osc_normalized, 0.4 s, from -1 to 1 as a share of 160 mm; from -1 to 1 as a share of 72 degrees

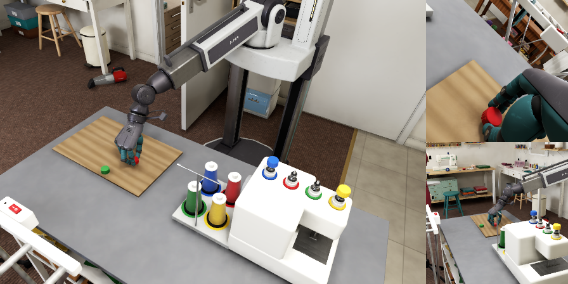R 702 -100 45, 1 0 -100, 98 19 1, 22, tips 16 28 122, 24 65 123, 7 66 122, -8 28 69, -16 29 60. Base. Camera 1201 523 798, -65 -39 -65, -56 82 6

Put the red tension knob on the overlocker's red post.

[-0.003, 0.000, 0.014, 0.000, 0.000, 0.000, 0.85, 0.000, 0.000, 0.000, 0.000, 0.000, 0.000, 0.000, -0.008, -0.001, 0.001, 0.001, -0.018, -0.004, 0.006, -0.010, 0.000, 0.000, 0.000]
